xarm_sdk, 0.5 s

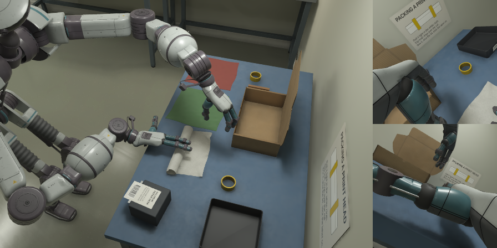R 775 -10 821, 55 7 -83, 83 -3 55, 119, tips 154 1 39, 38 177 120, 6 189 125. L 962 65 1004, 0 -1 -100, -96 29 -1, 80, tips 21 -8 153, 30 -108 155, 6 -108 155. Base. Camera 1096 -807 1939, -20 65 -74, 96 29 0
right.set_servo_cartesian([775.4, -9.9, 820.6, 146.3, -4.4, 90.7])
right.set_gripper_position(850)
right.move_thumb(154.0, 1.2, 38.8)
right.move_index(37.6, 176.8, 119.8)
right.move_middle(6.0, 189.5, 125.5)
left.set_servo_cartesian([961.6, 64.8, 1004.0, -179.6, -0.4, -106.9])
left.set_gripper_position(572)
left.move_thumb(21.2, -7.9, 153.2)
left.move_index(29.6, -108.4, 154.8)
left.move_middle(5.9, -108.3, 154.6)
base.move(0.0, 0.0, 0.0)

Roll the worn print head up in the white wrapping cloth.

right.set_servo_cartesian([746.0, -9.4, 813.7, 146.4, -4.3, 90.6])
right.move_thumb(154.4, 1.3, 38.0)
right.move_index(37.3, 176.5, 120.3)
right.move_middle(6.0, 189.4, 125.5)
left.set_servo_cartesian([967.8, 64.7, 1007.9, -179.9, -0.2, -91.1])
left.set_gripper_position(575)
left.move_thumb(21.4, -7.5, 153.2)
left.move_index(29.6, -108.6, 154.8)
left.move_middle(5.9, -107.6, 154.1)
base.move(0.1, 0.1, 0.0)
